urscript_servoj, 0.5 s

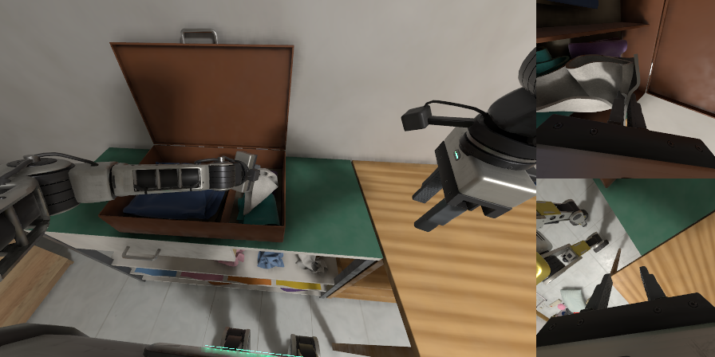R joints 104 68 -87 135 -75 98 -1, 300 -234 315, 0 0 -100, 93 -36 0, 49. L joints 64 38 -94 103 13 -50 -15, 547 86 134, 75 -25 -61, 58 -20 79, 7. Torso joints 456. Base. Head 5 48. Camera 119 7 567, 67 6 -74, 9 -100 0
servoj([1.8094, 1.1911, -1.5167, 2.3560, -1.3080, 1.7018, -0.0214]) # right
rq_move(142) # right
servoj([1.1210, 0.6626, -1.6358, 1.7893, 0.2343, -0.8679, -0.2573]) # left
rq_move(239) # left
set_torso([0.456])
set_base([0.000, 0.000, 0.0000])
set_head([0.0860, 0.8380])

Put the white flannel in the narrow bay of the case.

servoj([1.1037, 0.6533, -1.6307, 1.8288, 0.2283, -0.9553, -0.2268]) # left
rq_move(244) # left
set_base([0.000, 0.000, 0.0001])
